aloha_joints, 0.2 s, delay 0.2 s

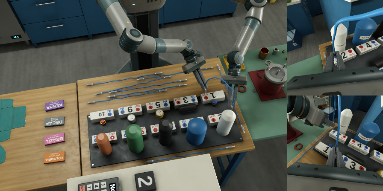R joints 86 -12 -119 91 29 -65 106, 616 254 932, 68 32 -66, 42 -91 0, 5. L joints 72 59 -98 95 33 -28 57, 762 366 929, 74 -20 -64, -26 -97 0, 12. Torso joints 795. Base. Camera 1499 -174 2326, -54 5 -84, 16 99 -5
[1.258, 1.022, -1.704, 1.666, 0.580, -0.488, 1.003, 0.09, 1.499, -0.202, -2.075, 1.594, 0.513, -1.137, 1.857, 0.04, 0.795, 0.000, 0.000, 0.000]

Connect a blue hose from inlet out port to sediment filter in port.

[1.225, 0.970, -1.695, 1.583, 0.567, -0.454, 1.003, 0.00, 1.515, -0.227, -2.045, 1.458, 0.729, -1.027, 1.686, 0.00, 0.795, 0.000, 0.000, 0.000]
